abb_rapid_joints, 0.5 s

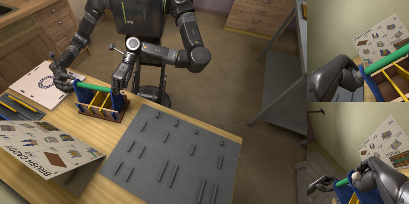R joints 2 40 -2 93 140 -45 -15, 460 -245 179, 9 100 1, 97 -9 24, 21, tips 15 29 124, 21 65 126, 4 65 125, -12 59 121, -28 61 109. L joints 68 26 -81 121 10 -86 86, 476 -8 185, 41 -17 -90, -91 6 -42, 14, tips 15 -25 124, 15 -64 125, 7 -45 63, -10 -43 56, -22 -42 51. Torso joints 347. Base. Camera 868 255 720, -56 -12 -82, -19 98 -1
T_ROB_R: MoveAbsJ [2.5,40.2,-2.0,93.1,139.6,-45.0,-15.1], vmax, fine, tool0;
T_ROB_R: g_MoveTo 21.1;
T_ROB_R: Set_thumb [15.0,29.1,124.2];
T_ROB_R: Set_index [21.4,65.0,126.1];
T_ROB_R: Set_middle [3.8,65.4,125.1];
T_ROB_R: Set_ring [-12.3,58.6,121.4];
T_ROB_R: Set_little [-27.8,60.8,108.8];
T_ROB_L: MoveAbsJ [67.7,25.7,-80.9,120.6,10.4,-85.9,85.9], vmax, fine, tool0;
T_ROB_L: g_MoveTo 14.3;
T_ROB_L: Set_thumb [14.7,-25.0,124.1];
T_ROB_L: Set_index [15.0,-63.8,125.4];
T_ROB_L: Set_middle [6.6,-44.9,62.6];
T_ROB_L: Set_ring [-10.0,-43.1,55.8];
T_ROB_L: Set_little [-22.0,-41.5,50.7];
Set_torso [346.8];
Set_base [0.0,0.0,0.0];

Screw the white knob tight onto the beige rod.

T_ROB_R: MoveAbsJ [26.3,71.6,-39.7,101.9,130.7,-34.9,57.9], vmax, fine, tool0;
T_ROB_R: g_MoveTo 5.7;
T_ROB_R: Set_thumb [18.0,56.1,114.2];
T_ROB_R: Set_index [20.2,47.9,119.9];
T_ROB_R: Set_middle [4.8,58.3,122.1];
T_ROB_R: Set_ring [-12.3,58.2,121.3];
T_ROB_R: Set_little [-27.7,60.8,108.7];
T_ROB_L: MoveAbsJ [67.7,25.9,-81.0,120.7,10.3,-85.7,85.9], vmax, fine, tool0;
T_ROB_L: g_MoveTo 0.4;
T_ROB_L: Set_thumb [15.0,-45.0,118.2];
T_ROB_L: Set_index [18.2,-42.9,117.7];
T_ROB_L: Set_middle [6.6,-45.0,62.5];
T_ROB_L: Set_ring [-10.2,-43.3,55.7];
T_ROB_L: Set_little [-21.7,-41.5,50.6];
